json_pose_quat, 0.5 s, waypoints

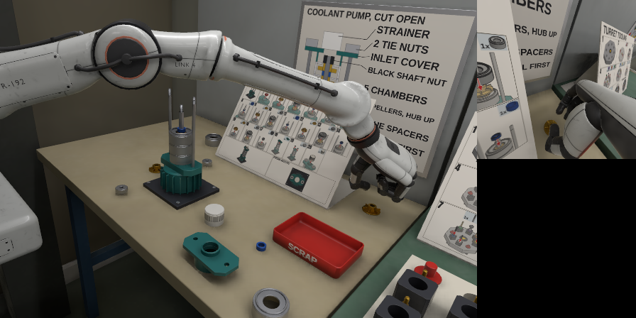R 832 -471 56, 25 19 -95, 59 -81 -1, 13, tips 25 42 154, 24 92 157, 9 61 105, -14 57 94, -30 55 84. Base. Camera 46 -711 457, 68 61 -41, 69 -72 7
{"arm": {"position": [0.832, -0.471, 0.056], "rotation": [0.051, -0.939, -0.304, -0.150], "gripper": 0.013, "thumb": [0.025, 0.042, 0.154], "index": [0.024, 0.092, 0.157], "middle": [0.009, 0.061, 0.105], "ring": [-0.014, 0.057, 0.094], "little": [-0.030, 0.055, 0.084]}, "base": [0.000, 0.000, 0.000]}

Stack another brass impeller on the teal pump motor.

{"arm": {"position": [0.836, -0.476, 0.010], "rotation": [0.048, -0.940, -0.303, -0.151], "gripper": 0.014, "index": [0.024, 0.091, 0.157], "middle": [0.009, 0.062, 0.105], "little": [-0.030, 0.056, 0.085]}}
